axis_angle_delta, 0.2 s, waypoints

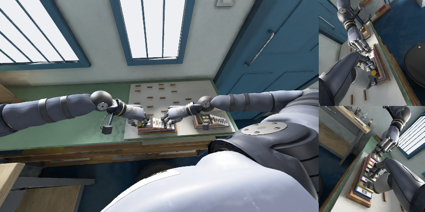R 336 -173 63, 12 32 -94, 31 89 34, 15, tips 15 32 125, 24 61 125, 6 62 125, -10 40 66, -21 39 59. L 370 -26 105, 1 1 -100, 22 98 1, 25, tips 15 -27 124, 24 -67 125, 7 -66 125, -10 -40 65, -22 -39 57. Base. Head -23 55. Camera 116 -29 597, 53 -22 -82, -39 -92 0

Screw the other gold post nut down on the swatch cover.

right position: 0.0 0.1 -0.4; rotation: -0.66 0.71 0.24 0.4; gripper: 1.9; thumb: 0.0 -0.1 0.0; index: 0.0 0.0 0.0; middle: 0.0 0.8 0.3; ring: 0.0 0.0 0.0; little: 0.0 0.0 0.0
left position: -0.1 0.0 -0.1; rotation: -0.04 0.00 1.00 16.1; gripper: 2.5; thumb: 0.0 0.0 0.0; index: 0.0 0.0 0.0; middle: 0.0 0.0 0.0; ring: 0.0 -0.1 0.2; little: 0.1 0.0 0.2
base: 0.0 0.0 0.0
